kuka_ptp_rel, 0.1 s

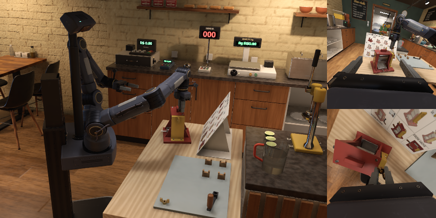R joints 8 58 66 61 115 -102 29, 564 -90 208, 0 0 -100, 25 -97 0, 16. L joints 47 -17 -2 150 84 73 39, 326 204 266, 82 -57 -7, -56 -82 11, 110. Torso joints 482. Base. Camera -21 -1740 886, 26 90 -36, 96 -27 3

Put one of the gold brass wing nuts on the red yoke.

R: PTP_REL {A1 -0.81, A2 0.36, A3 -0.23, A4 -0.84, A5 -0.21, A6 -0.05, A7 -0.04}
R: GRIP(0.0)
